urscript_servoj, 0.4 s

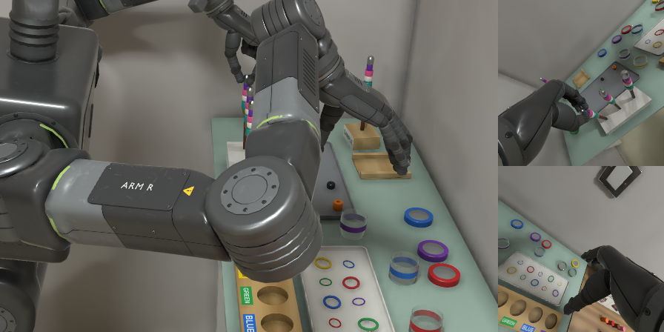R joints 110 35 -72 114 -107 101 -106, 470 -98 1055, 0 0 -100, 100 0 0, 96, tips 15 -12 123, 21 106 124, 4 106 125, -13 107 122, -28 104 102. L joints 136 103 -106 129 85 -77 18, 363 406 961, 0 1 -100, -99 15 0, 5, tips 17 -36 124, 24 -55 125, 6 -57 125, -10 -42 57, -22 -42 52. Torso joints 207. Base. Camera 235 -1071 1584, 8 87 -48, 100 -7 4
servoj([1.9249, 0.6122, -1.2539, 1.9901, -1.8600, 1.7649, -1.8460]) # right
rq_move(0) # right
set_thumb([0.015, -0.012, 0.123]) # right
set_index([0.021, 0.106, 0.124]) # right
set_middle([0.004, 0.106, 0.125]) # right
set_ring([-0.013, 0.107, 0.122]) # right
set_little([-0.028, 0.104, 0.102]) # right
servoj([2.3714, 1.8005, -1.8491, 2.2447, 1.4808, -1.3512, 0.3183]) # left
rq_move(242) # left
set_thumb([0.017, -0.036, 0.124]) # left
set_index([0.024, -0.055, 0.125]) # left
set_middle([0.006, -0.057, 0.125]) # left
set_ring([-0.010, -0.042, 0.057]) # left
set_little([-0.022, -0.042, 0.052]) # left
set_torso([0.207])
set_base([0.000, 0.000, 0.0000])

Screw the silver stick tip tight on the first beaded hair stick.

servoj([1.9230, 0.6132, -1.2550, 1.9912, -1.8611, 1.7637, -1.8458]) # right
servoj([2.3362, 1.7087, -1.8873, 1.9412, 1.9988, -1.3686, -0.6461]) # left
rq_move(255) # left
set_thumb([0.015, -0.045, 0.121]) # left
set_index([0.023, -0.050, 0.124]) # left
set_middle([0.006, -0.053, 0.123]) # left
set_ring([-0.010, -0.043, 0.056]) # left
set_little([-0.022, -0.042, 0.051]) # left
set_base([0.000, 0.000, 0.0002])
